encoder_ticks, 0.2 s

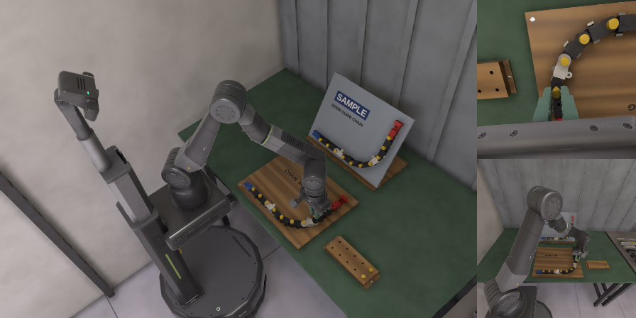R joints 49 42 84 0 54 132, 351 -431 75, 0 0 -100, 1 100 0, 13. Torso joints 481. Base. Camera -203 -1047 1393, 29 59 -76, 80 -59 -15
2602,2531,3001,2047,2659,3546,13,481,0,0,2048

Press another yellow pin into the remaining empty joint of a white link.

2601,2535,3003,2048,2654,3546,7,481,0,0,2048
